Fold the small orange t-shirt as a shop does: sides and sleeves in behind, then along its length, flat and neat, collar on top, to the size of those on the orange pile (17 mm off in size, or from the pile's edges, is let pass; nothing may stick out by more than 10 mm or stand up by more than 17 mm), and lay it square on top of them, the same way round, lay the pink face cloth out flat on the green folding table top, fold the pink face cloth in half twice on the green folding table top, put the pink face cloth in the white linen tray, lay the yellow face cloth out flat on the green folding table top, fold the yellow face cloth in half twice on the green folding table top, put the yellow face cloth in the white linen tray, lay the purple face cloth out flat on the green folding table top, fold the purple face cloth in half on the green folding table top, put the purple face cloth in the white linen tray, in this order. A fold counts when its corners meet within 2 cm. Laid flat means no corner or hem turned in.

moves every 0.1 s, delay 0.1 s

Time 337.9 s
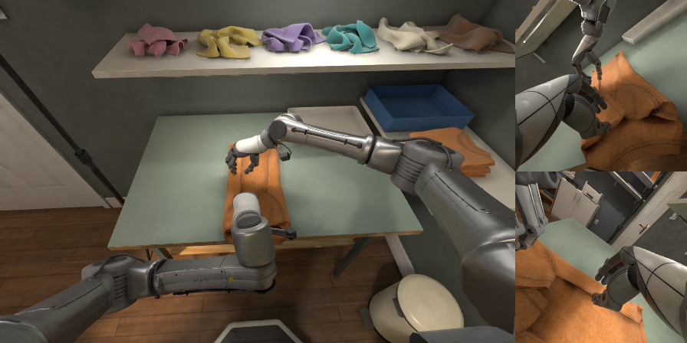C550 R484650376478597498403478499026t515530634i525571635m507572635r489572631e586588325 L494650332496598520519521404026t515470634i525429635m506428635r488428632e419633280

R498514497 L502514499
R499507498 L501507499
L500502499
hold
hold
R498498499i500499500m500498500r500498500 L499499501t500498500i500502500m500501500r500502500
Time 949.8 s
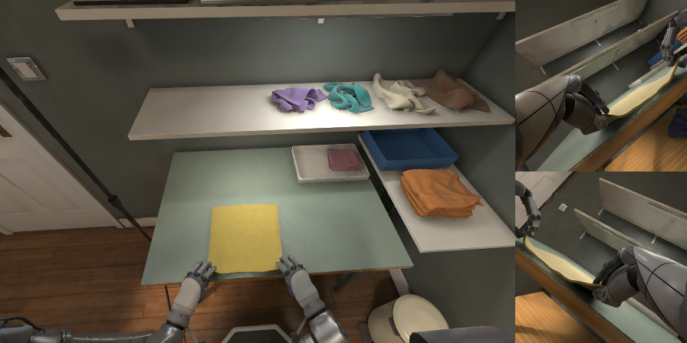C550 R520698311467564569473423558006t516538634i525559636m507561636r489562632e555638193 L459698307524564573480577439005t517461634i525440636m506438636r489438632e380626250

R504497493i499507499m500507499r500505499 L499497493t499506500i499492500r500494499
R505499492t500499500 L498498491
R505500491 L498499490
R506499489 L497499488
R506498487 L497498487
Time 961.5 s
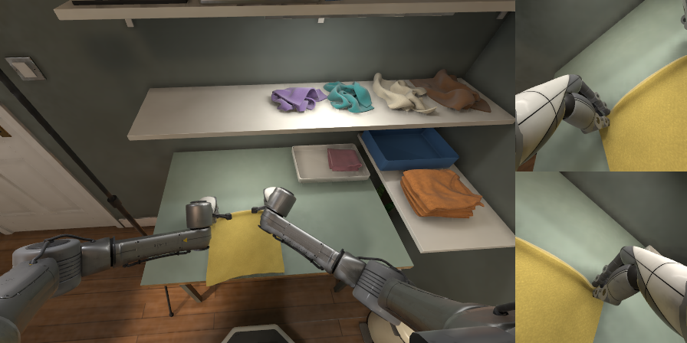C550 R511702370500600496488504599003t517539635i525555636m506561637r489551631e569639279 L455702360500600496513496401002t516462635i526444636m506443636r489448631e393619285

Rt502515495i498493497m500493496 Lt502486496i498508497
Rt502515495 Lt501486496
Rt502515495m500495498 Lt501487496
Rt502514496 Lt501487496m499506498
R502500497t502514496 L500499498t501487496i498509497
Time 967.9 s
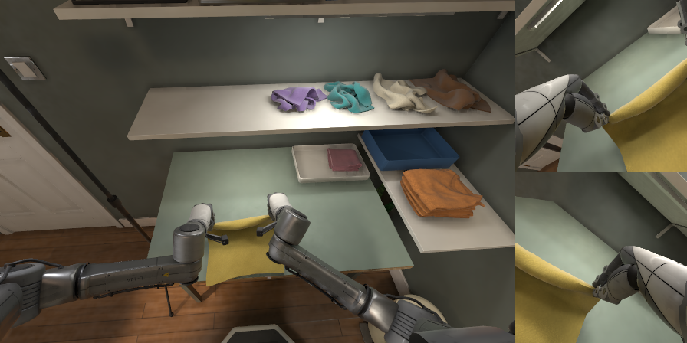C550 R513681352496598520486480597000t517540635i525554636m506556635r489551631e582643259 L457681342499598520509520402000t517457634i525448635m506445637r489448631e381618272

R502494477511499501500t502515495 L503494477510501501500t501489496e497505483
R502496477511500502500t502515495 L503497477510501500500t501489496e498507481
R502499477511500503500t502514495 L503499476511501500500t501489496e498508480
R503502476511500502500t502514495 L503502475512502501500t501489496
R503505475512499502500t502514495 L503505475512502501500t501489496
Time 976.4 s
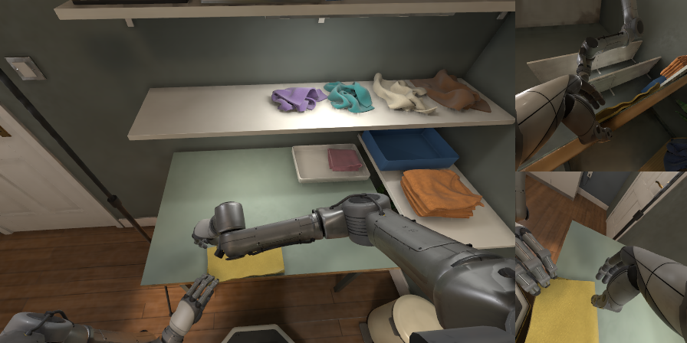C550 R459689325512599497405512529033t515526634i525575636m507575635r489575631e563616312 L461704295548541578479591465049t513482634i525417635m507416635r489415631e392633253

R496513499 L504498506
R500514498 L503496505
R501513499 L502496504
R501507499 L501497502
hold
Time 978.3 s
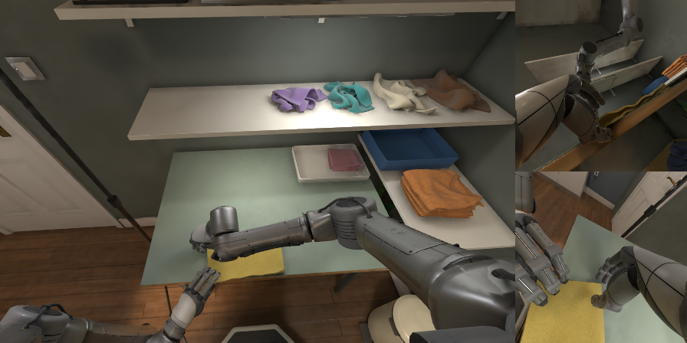C550 R456698325515599496404515525033t515526634i525575636m507575635r489575631e556618310 L462700300547541578479591465049t513482634i525417635m507416635r489415631e390631256

R502502497500500501500e500499501 L501491500
R501502498 L501491500
R501503498 L500493501
R501503498 L501495502
R501503499 L502496503
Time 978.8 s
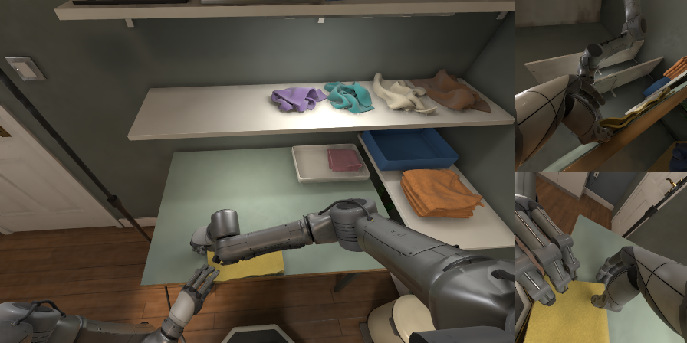C550 R456699324513599496404514525033t515526634i525575636m507575635r489575631e557619310 L462696300547541578479591465049t513482634i525417635m507416635r489415631e387628257

R501503499 L502497504
R501503499 L502498504
R501502499 L502499503
R501501499 L502499502
hold
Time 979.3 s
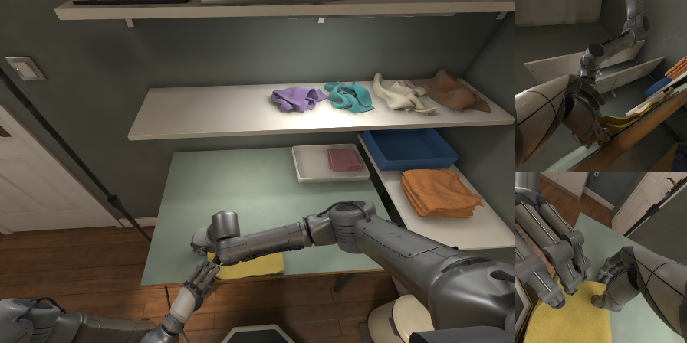C550 R456701324513599497404514525032t515526634i525575636m507574635r489575631e556620309 L463695303548541578479591465049t513482634i525417635m507416635r489415631e386628259

Rm500501501
hold
Rm500501502
R502501499t500503500i500498500m500500501r500498500 L500500499t500498500i500502500m500502500r500502500
R503502498t501506500i500494500m500496501r500495500 L499503498t501495500i500505500m500505500r500505500
R505504498500500500500m500495500r500495500 L499506497
R506504498t501505500i500494500m500500501r500495500 L499506498t501496500i500505500m500505500r500505500
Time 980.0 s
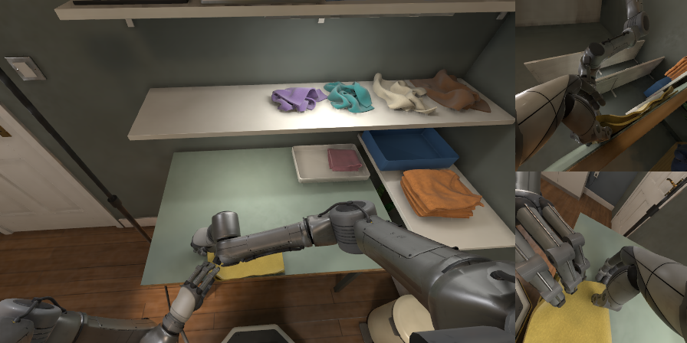C550 R456701324513599497404513525027t515529634i525571636m506574635r489572631e557620309 L462696303548541578479591465043t514479634i525420635m507420635r489419631e387628259

R508504497t501505500i500494500r500495500 L499504498t501497500i500505500m500505500r500505500
R509504497t501505500i500494500r500495500 L499504498t500497500i500505500m500505500r500505500
R509505497t501505500i500494500m500499500r500495500 L499504498t500497500i500505500m500505500r500505500
R509505497t501505500i500493500r500495500 L499503498t500498501i500505500m500505500r500505500
R509505497t501505500i500492499m500498499r500495500 L500503499t500498501i500505500m500505500r500505500
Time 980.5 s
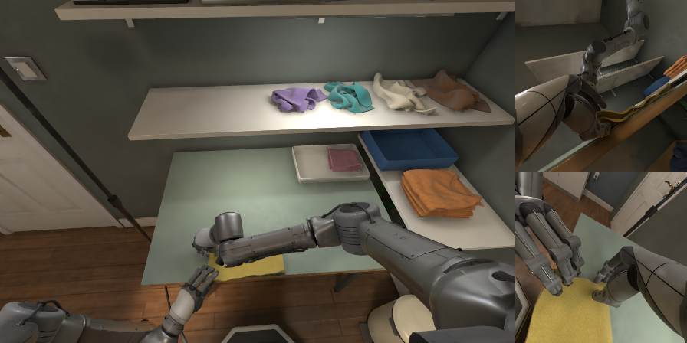C550 R458701324512599498404512525020t516536635i525565637m506579636r489564632e559620308 L461699302548540578479591465028t515472634i525428635m507427635r489426631e389630258

Rt501505500i500494499m500498500r500494500 Lt500498501i500505500m500505500r500505500
Rt501506500i499496499m500499500r500494500 L501500500t500497500i500505500m500505500r500505500
Rt501506499i499496498r500494500 Lt501497500i500505500m500505500r500505500
Rt501507499r500494500 Lt501496500i500505500m500505500r500505500
Rt501508499m500499500 Lt501496500i500505500m500505500r500505500
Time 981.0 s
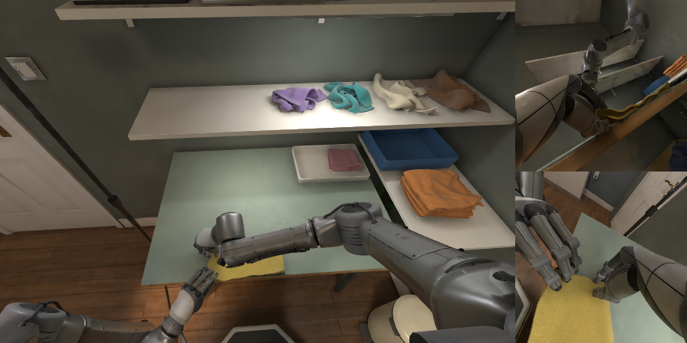C550 R459701323512599497404512525016t517540635i526564637m507579635r489555632e560620308 L461700302548541578479591465014t516466634i525436636m507435635r489434631e389630257

Rt501508498i499491498m500498500r500509499 Lt501496500i500505500m500505500r500505500
Rt502513495i498487496m500496499r500510500 Lt501496500i500506500m500505500r500505500
Rt502518493i497484495m500494499r500507500 Lt501496500i500506500m500505500r500505500
Rt502516494 Lt501495500i500506499m500506500r500505500
Rt501514495 Lt501494500i500507499m500506500r500505500
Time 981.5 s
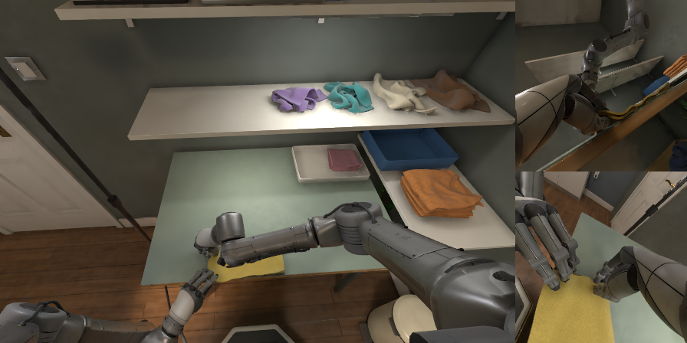C550 R459701323512599497404512525009t518545634i526563637m507575635r489562631e560620308 L461700302548541578479591465004t516463635i525443636m507442636r489442631e389630257

Rt501514495 Lt501496499i500504499m499502499r500505500
Rt501514495 Lt501489497i498507498m499505497r500504500
Rt501514495 Lt502483495i497510497m499507497
Rt501514495 Lt502480494i497511496m500508497
R504504498t501514495 Lt502480494
R504502498t501514495 Lt502480494i497511496
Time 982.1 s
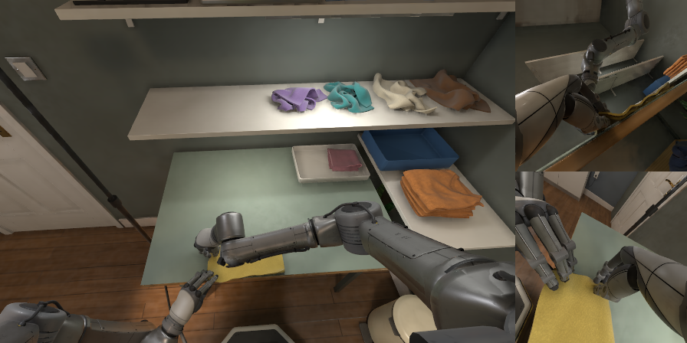C550 R459701323512599497404513525008t518545634i526563637m507574634r489562631e560620308 L461700302548541578479591465001t516463635i526445636m507444637r489449631e389630257

Rt501514495 Lt502480493
R503501499t501513495 L501499499t502480493
Rt501513495 Lt502480493
R503500499t501513495 Lt502480494
R504497499t501513495 L502496500t502480494
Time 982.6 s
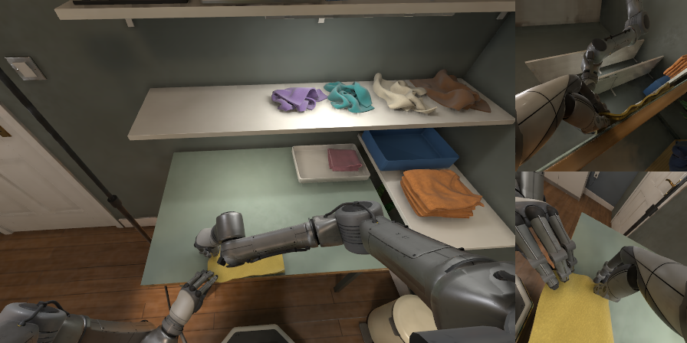C550 R459701323513599497404513525007t518546634i526564637m507574634r489562631e560620309 L461700302548541578479591465001t516463635i525446636m507444637r489449631e389630257

R504494500t501513495 L504492500t502480493
R505489500t501512495 L506488501t502480493
R506485500t501512496 L507486502t502480493
R507484501t501512496 L507486502t502480493
R507484501t501512496 L508486502t502480494e497495508
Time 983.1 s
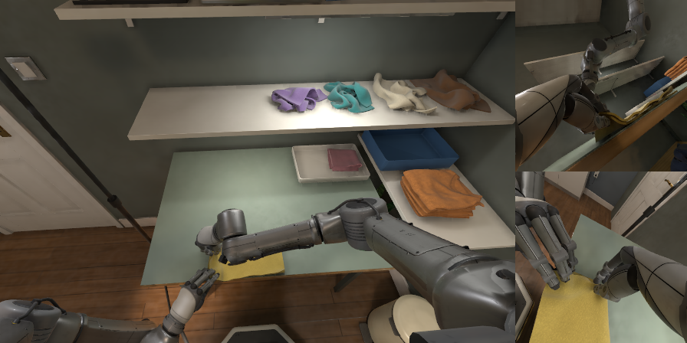C550 R461697323513599497404513525005t518547633i525563637m507574634r489562631e563618310 L463696302547541578479591465001t516463635i525446636m507444637r489449631e386628258

R505487500t501512495m500499500 L507489501t502480494
R503492500t501512495 L504493500t502480494
Rt501512495 Lt502480493
Rt501512495 Lt502480493
R501499498t501512495 Lt502480493
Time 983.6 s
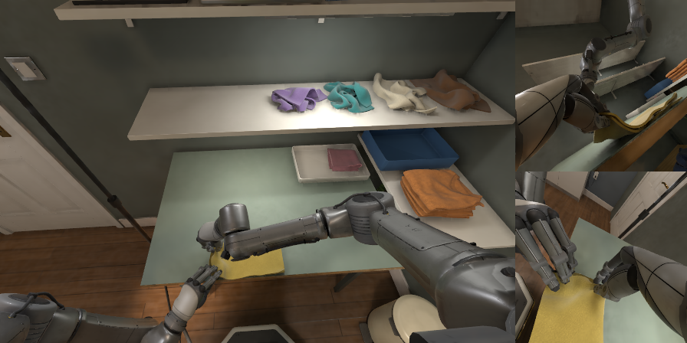C550 R463691324513599497404513525005t518547634i525563637m507573634r489562631e566616312 L465691303547541578479591465001t516463636i525446636m507444637r489449631e385626260

Rt501512495 Lt502480493
Rt501512496 Lt502480493
Rt501512496 Lt502480494e499501497
Rt501512496 L502499499t502479494e496503486
Rt501512495 Lt502479494e495504476
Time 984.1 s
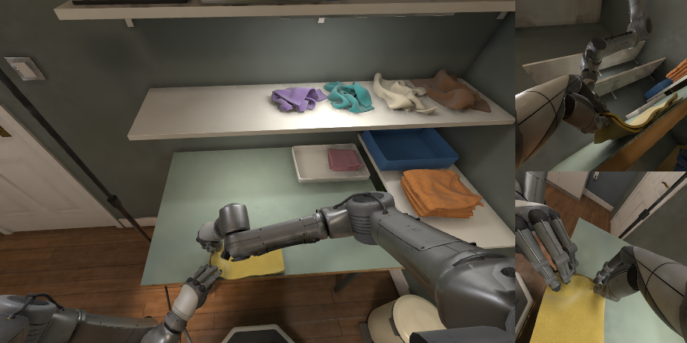C550 R463691324513599497404514525005t518547634i525563637m507573634r489562631e566616312 L465691303548541578479591465001t516463635i525446636m507445637r489449631e385626260

Rt501512495 Lt502480493e495504472
Rt501512495 Lt502480493i497511496e497504472
Rt501512495 Lt502480493m499508496e498505472
Rt501512495 Lt502479493e499505473
R502497500500500501500t501512495 L501498500500501502500t502479493e497501483
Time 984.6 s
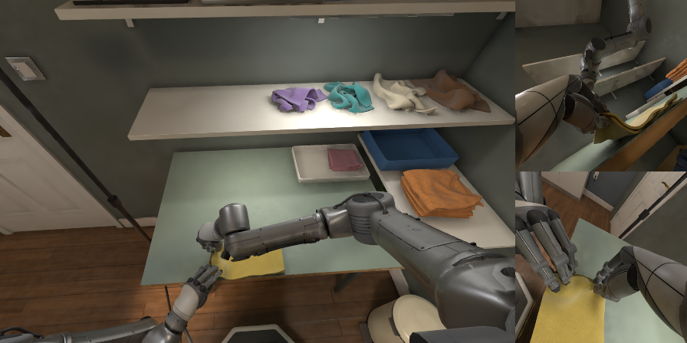C550 R463691324513599497404514525005t518547634i525563637m507573634r489562631e566616312 L466691303547541578479591465001t516463636i525446636m507444637r489449631e383629245

R504494500500499502500t501513496 L503495500499503504500t502479493e493495496
R507492500501498504500t501513496 L506492500498505507500t502479493
R509490501501498505500t501513495 L508489501498506509500t502479493
R510489500500498505500t501512495i498485495r500499500 L508489501498507511500t502479493
R510489500500498505500t501512495m500499500 L509490501498507511500t502479493
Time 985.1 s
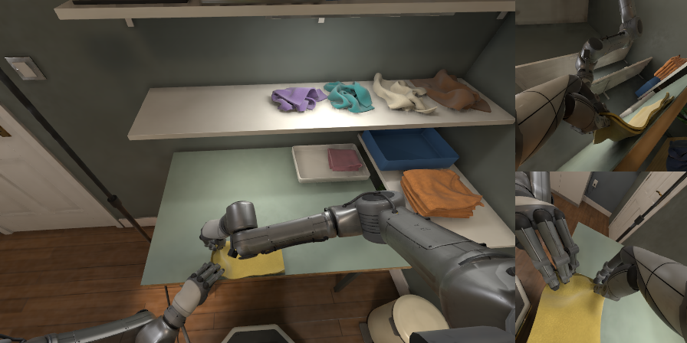C550 R466687324507600498403508523005t518547634i525563637m507573634r489562631e571615312 L468687304548549573465587465001t516463636i525446636m507445637r489449631e378625242

R510490501500499505500t501512495 L509490501498507510500t502479493
R510491501500499505500t501512495 L509491500498507511500t502479493
R510492500500498505500t501512495 L509491501498507511500t502479494
R511493500501498505500t501512495 L509492501498507510500t502479494
R511494501501498505500t501512496 L510493501498507510500t503479493
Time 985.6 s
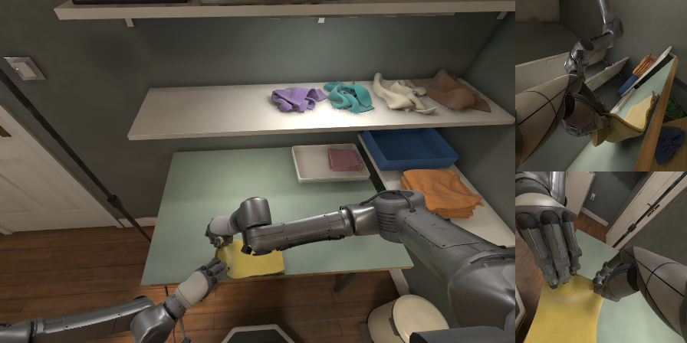C550 R470683325499600498402499520004t518547633i527562637m507572635r489561631e580613312 L472684304545560566446577467001t516463636i525446636m507445637r489449631e371618247

R510495501500498505500t501512496 L510494501497507510500t503479493
R511496501500498505500t501512496 L510494501497507511500t503479493
R511496500500498505500t501512496 L510494501498507511500t503479493
R511496501500498505500t501512496 L511494501498507511500t503479493
R511496501500498505500t501512496 L511494501498507511500t503479493
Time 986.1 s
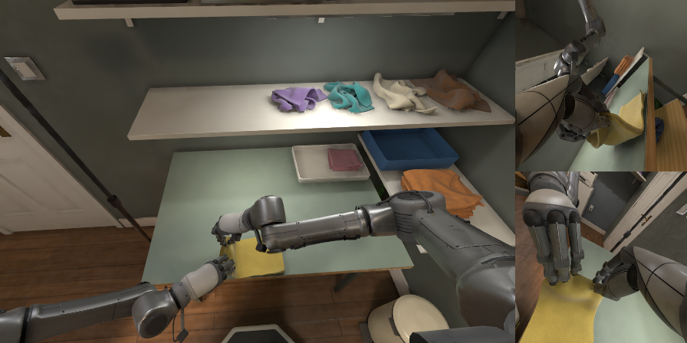C550 R475680326489599499402489516004t518548634i527563637m507572635r489561631e589611310 L477681305539573557426561472001t516463636i525446636m507445637r489449631e368614251

R512496501500498505500t501512495i496485495 L511495501497506511500t503479493
R512497501501498505500t501512495i496484495m500499500r500499500 L512495501497506510500t503479493e509515477
R511497500501498505500t501512495 L513495501498507510500t503479493e521529456
R511497500500498505500t501513495 L513495500498507510500t503479493e535538444
R511498500500498505500t501514495 L511495499498507510500t503479493e536532458
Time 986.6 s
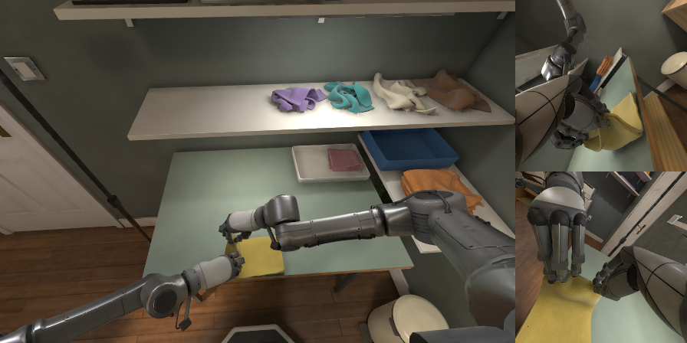C550 R481678327479598499403479512004t518547634i526562637m507572635r489560631e597608308 L483679306530582548412543481001t516463636i525446636m507445636r489449631e373622240

R512499501500498505500t501514495 L509498501498506511500t503479493
R511500502500498505500t501514495 L509499502498506511500t503479493
R510500502500499505500t501514495m500499500 L509500503498506511500t503479493
R510501501500498505500t501514495 L510499502498506511500t503479493
R511501500501498505500t501514495i497484495r500499500 L511499500498506511500t503479493
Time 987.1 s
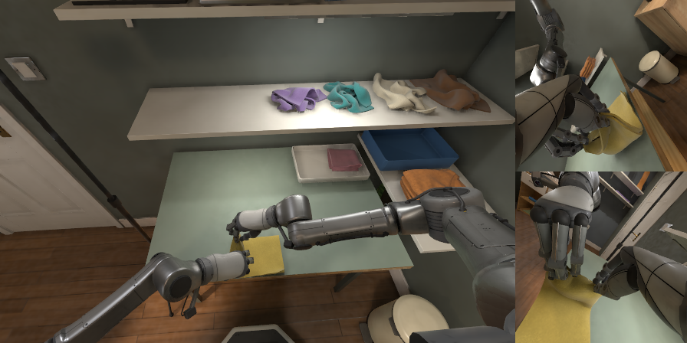C550 R486678328470595499405470509003t518548634i526562638m507572635r489560631e602605307 L488679307518589543403524491001t516463636i525446636m507446636r489449631e387633231

R510500501501498505500t501514494m500499499 L511499500498507511500t503479493
R510502500500498505500t501514494i496483494m500498499 L511500500497507511500t503479493
R510502501500498505500t501514495 L510501501497506511500t503479493
R509503501500498505500t501514495 L510502501498507511500t503479493e513503530
R509503501500498505500t501514495 L510502501498507511500t503479493
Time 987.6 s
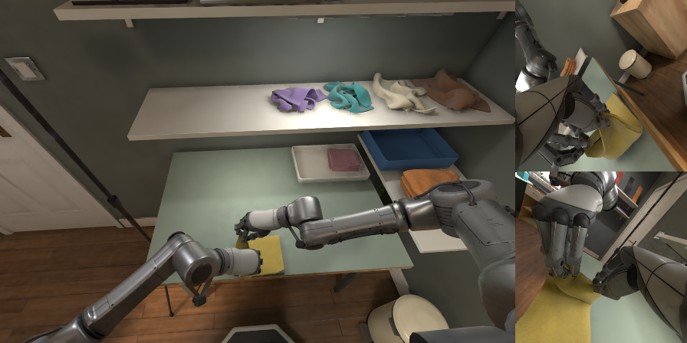C550 R491679329461592498408461505002t518548634i526562638m507570634r489559631e606600308 L493680307504593537400503502001t516463636i525446636m507446636r489449631e395638242

R510503501500498505500t501514495 L510502501497507511500t503479493
R510503501501498505500t501514495 L511502500497506511500t503479493
R510504501501498505500t501514495 L511502500497506511500t503479493
R511505500500498505500t501514494 L511503500497507511500t503479493
R511505500500498505500t501514494 L511504501497507511500t503479493
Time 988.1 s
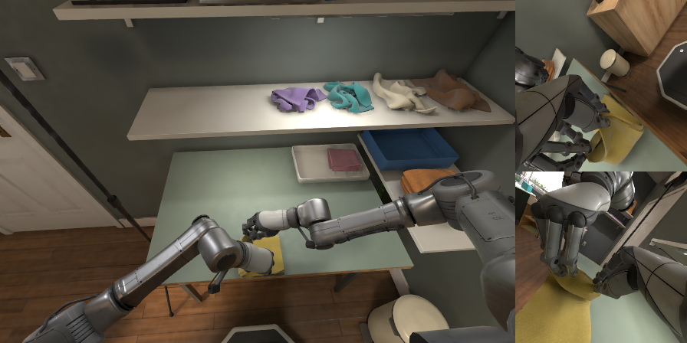C550 R496681330452588498412452501001t518549634i526562638m507570634r489559631e607596311 L498682308489594534403483515000t516463636i525446636m507446636r489449631e404639256

R510505501500498505500t501514495 L512504501497506511500t503479493
R511505501500498504500t501514495 L512504501497506511500t503479493
R512505501500498504500t501514495 L513505501498506511500t503479493
R513506501501498505500t501514494 L513507500498507510500t503479493
R513508501501498505500t501514494 L514508500497507510500t503479493
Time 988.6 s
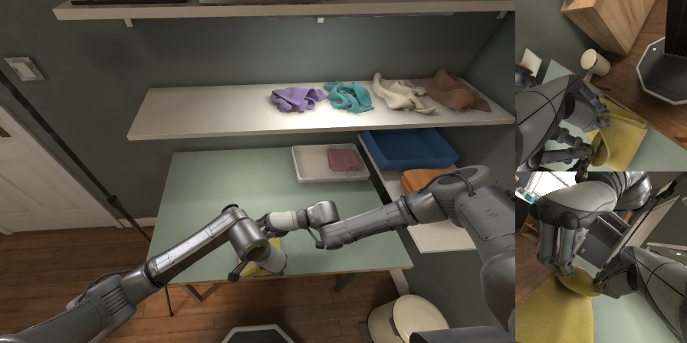C550 R502684331444583496417444498001t518549634i526562638m507570634r489559631e606594312 L504685309473591531411464528000t516463636i525446636m507446636r489449631e417638270

R514511501500498505500t501514494 L515510501497506510500t503479493e527491527
R514513502500499505500t501514495 L515512501498506511500t503479493e527487532
R515514502500499505500t501514495 L515514501498507511500t503479493e528485532
R514513502500498504500t501514495 L515513501498506509500t503479493e528485528
R512511502501498503500t501514494 L513512501498505508500t503479493e527484524
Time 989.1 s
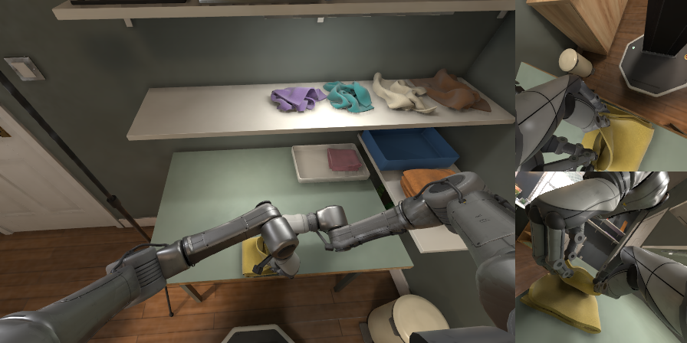C550 R510691332436577494423436495001t518549634i526562638m507570634r489559631e604598310 L512692310459585532424448540000t516463636i525446636m507446636r489449631e432633284

R509510501501499503500t501514494 L510510500498504506500t503479493e523487518
R507508500500499502500t501514494 L507507500499503505500t503479493e518490513
R504504500t501514495 L504504499499502503500t503479493e512494507
Rt501514495 Lt503479493
Rt501514495 Lt503479493
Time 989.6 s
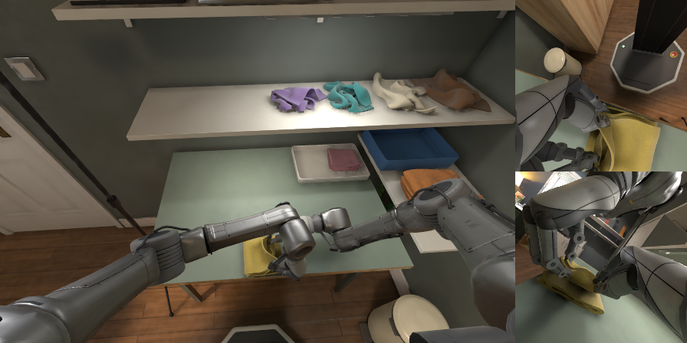C550 R514695333433574493426433493001t518549634i526562638m507570634r489559631e600603309 L516696310452581532433442546000t516463636i525446636m507446636r489449631e443627293

Rt501514494 L499499499500500499500t503479493
Rt501514494 Lt503479493
Rt501514494 Lt503479493
R499499499t501514495 L499499499t503479493
R498499499t501514495 L498500499t503479493
Rt501514495 Lt503479493
Rt501514494 Lt503479493
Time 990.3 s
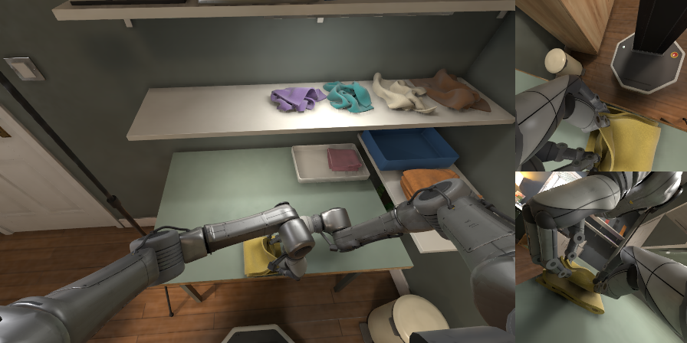C550 R514695333434574493426433493001t518548634i526562638m507570634r489559631e600603309 L516696310453582532432443546000t516463636i525446636m507446636r489449631e442627293

Rt501514494 Lt503479493
R499499499t501514494 Lt503479493
Rt501514495 Lt503479493
R501500499t501514495 L500499498t503479493
R503500500t501514495 L501499498t503479493
R503500500t501514494 L502500498t503479493
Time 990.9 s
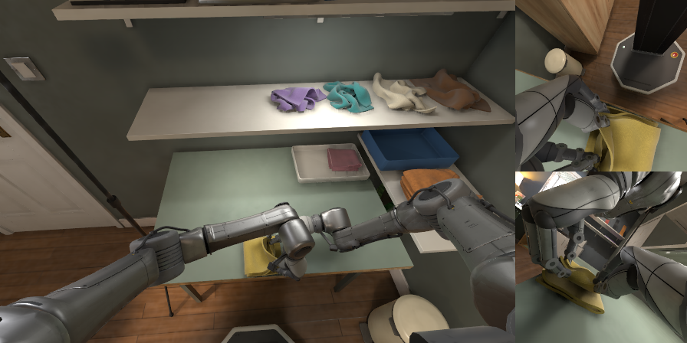C550 R514695333434574493426433493001t518549634i526562638m507570634r489559631e600603309 L516697310453582532432443546000t516463636i525446636m507446636r489449631e443627293

R503500500t501514494 L502500498t503479493
R503500501t501514494 L501500497t503479493
R503500501t501514495 L500500497t503479493
R503499500t501514495 L501500498t503479493
R503499500t501514495 L501499498t503479493
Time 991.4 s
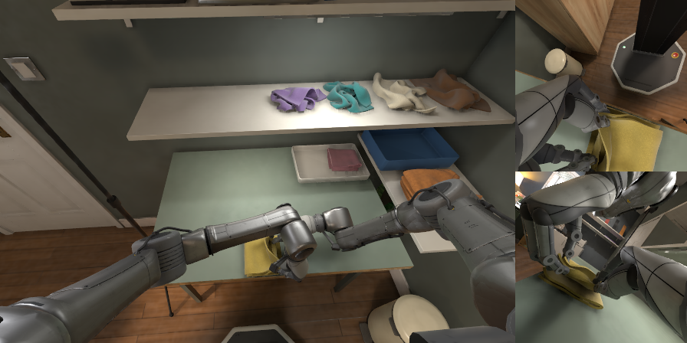C550 R517696334434574493426433493001t518548634i526562638m507570634r489559631e600603309 L517697309453582532432443546000t516463636i525446636m507446636r489449631e444627293

Rt501514494 L500499498t503479493
Rt501514494 Lt503479493
Rt501514494 Lt503479493
Rt501514495 Lt503479493
Rt501514495 Lt503479493
Rt501514495 Lt503479493
Rt501513495i497484495 Lt503479493
Rt500502498i498493497m500501501r500505500 Lt503479493
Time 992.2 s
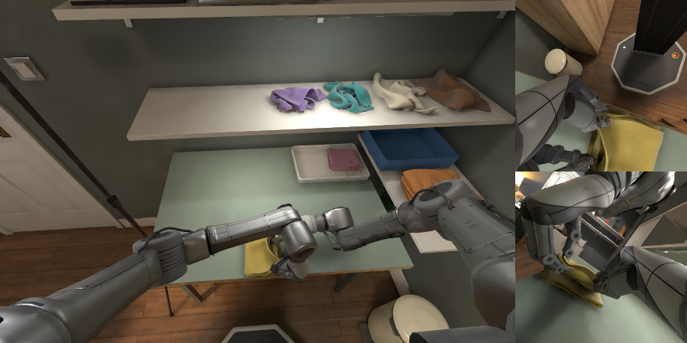C550 R517696334434574493426433493001t518548634i526562638m507570634r489559631e601603309 L518697309453582532432443546000t516463636i525446636m507446636r489449631e444627292

R499498499t497487500i499508499m500504501r500513500 Lt503479493
Rt497479500i500516499m500505501r500511500 Lt503479493
Rt497481501i500516500r500511500 Lt503479493
Ri500509499 Lt503479493
Rt499495500 Lt503479493
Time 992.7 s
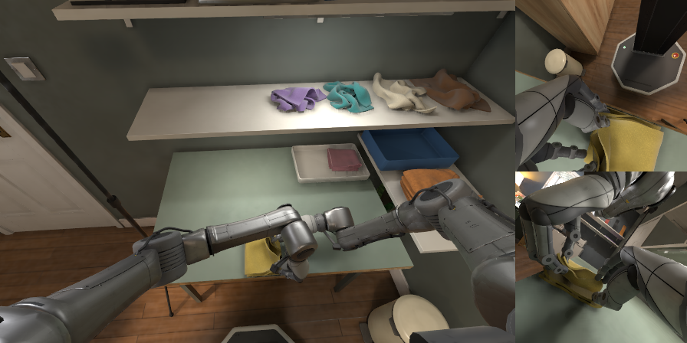C550 R517696334434574493426433493026t515531634i525572636m507574635r489572631e601603309 L518697309453582532432443546000t516463636i525446636m507446636r489449631e444627292

Lt503479493
Lt503479493
Lt503479493
Lt503479493
R501497499 Lt503479493
R503496499 Lt503479493
R506497500 Lt503479493
